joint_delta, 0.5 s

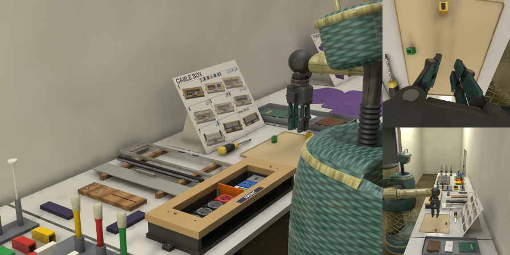R joints 139 66 47 102 110 90 -64, 677 -478 95, -1 1 -100, -100 -5 1, 31. Torso joints 366. Base. Camera -621 964 698, 77 -57 -30, -60 -80 -2

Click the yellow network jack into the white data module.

R460503506367478512210505 B500500500
